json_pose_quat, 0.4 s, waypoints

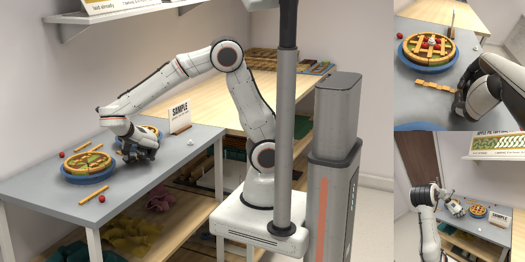R 533 94 861, 32 -13 -94, -37 -93 1, 0, tips 25 51 154, 26 79 157, 9 61 96, -14 57 86, -30 57 77. Base. Camera -468 1327 1564, 48 -80 -35, -86 -50 -4
{"arm": {"position": [0.533, 0.094, 0.861], "rotation": [0.036, 0.967, -0.184, 0.174], "gripper": 0.000, "thumb": [0.025, 0.051, 0.154], "index": [0.026, 0.079, 0.157], "middle": [0.009, 0.061, 0.096], "ring": [-0.014, 0.057, 0.086], "little": [-0.030, 0.057, 0.077]}, "base": [0.000, 0.000, 0.000]}

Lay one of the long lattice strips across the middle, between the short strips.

{"arm": {"position": [0.505, 0.099, 0.861], "rotation": [0.035, 0.968, -0.180, 0.172], "thumb": [0.026, 0.056, 0.152], "index": [0.027, 0.074, 0.154], "middle": [0.009, 0.062, 0.091], "ring": [-0.015, 0.059, 0.081], "little": [-0.030, 0.059, 0.072]}}
